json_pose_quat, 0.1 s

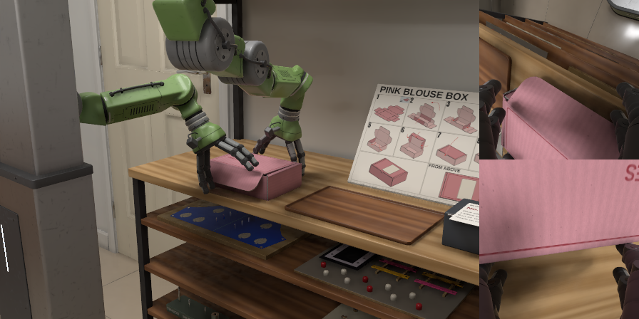R 634 -6 826, 6 28 -96, -4 96 28, 126, tips 19 -74 146, 18 73 147, -18 75 146, -18 -74 147. L 413 -17 842, 20 -48 -85, -26 81 -52, 126, tips 19 74 147, 18 -74 146, -18 -74 146, -18 73 147. Base. Camera -554 -923 1266, 72 64 -28, 67 -75 -1
{"right": {"position": [0.634, -0.006, 0.826], "rotation": [0.032, -0.017, 0.989, 0.141], "gripper": 0.126, "thumb": [0.019, -0.074, 0.146], "index": [0.018, 0.073, 0.147], "middle": [-0.018, 0.075, 0.146], "ring": [-0.018, -0.074, 0.147]}, "left": {"position": [0.413, -0.017, 0.842], "rotation": [0.060, -0.154, 0.950, -0.265], "gripper": 0.126, "thumb": [0.019, 0.074, 0.147], "index": [0.018, -0.074, 0.146], "middle": [-0.018, -0.074, 0.146], "ring": [-0.018, 0.073, 0.147]}, "base": [0.000, 0.000, 0.000]}

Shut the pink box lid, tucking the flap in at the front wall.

{"right": {"position": [0.634, -0.006, 0.825], "rotation": [0.032, -0.019, 0.989, 0.140], "thumb": [0.018, -0.074, 0.146], "index": [0.018, 0.074, 0.147], "middle": [-0.018, 0.074, 0.146], "ring": [-0.018, -0.074, 0.146]}, "left": {"position": [0.414, -0.018, 0.844], "rotation": [0.061, -0.150, 0.950, -0.268], "ring": [-0.018, 0.070, 0.148]}}
